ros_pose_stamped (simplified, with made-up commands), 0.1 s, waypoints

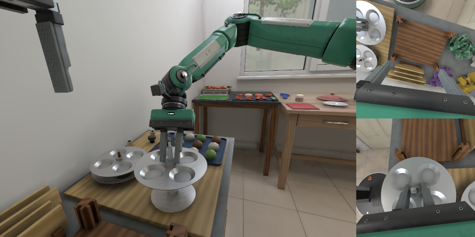R 576 -34 947, -4 57 -82, 100 6 -1, 25. L 639 205 1151, 0 0 -100, 0 100 0, 110. Base. Camera 449 302 1164, 27 -91 -31, -96 -27 -5
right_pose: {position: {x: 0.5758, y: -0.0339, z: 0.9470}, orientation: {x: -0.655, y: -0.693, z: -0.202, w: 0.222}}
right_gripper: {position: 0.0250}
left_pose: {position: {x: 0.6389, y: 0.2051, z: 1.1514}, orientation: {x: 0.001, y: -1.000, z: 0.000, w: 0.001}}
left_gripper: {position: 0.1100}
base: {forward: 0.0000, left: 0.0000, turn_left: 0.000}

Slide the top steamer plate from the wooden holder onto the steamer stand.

right_pose: {position: {x: 0.5758, y: -0.0345, z: 0.9111}, orientation: {x: -0.655, y: -0.693, z: -0.202, w: 0.221}}
right_gripper: {position: 0.0000}
left_pose: {position: {x: 0.6389, y: 0.2055, z: 1.1519}, orientation: {x: 0.001, y: -1.000, z: 0.000, w: 0.001}}
base: {forward: -0.0002, left: 0.0003, turn_left: 0.000}
